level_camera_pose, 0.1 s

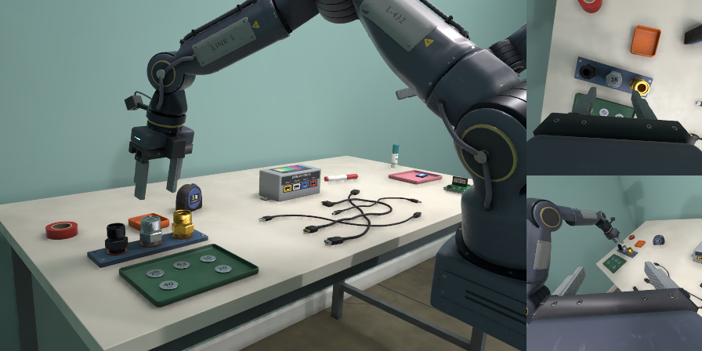R 320 -2 926, -94 26 -24, -13 38 91, 110. L -197 209 797, -18 98 13, 61 0 79, 64. Camera 1136, 1 22 98, 100 -3 0
R580500481406526476487538591110 L451552449482598513561500579064

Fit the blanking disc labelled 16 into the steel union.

R580500482406525476487538591110 L456546446472594521561500579070
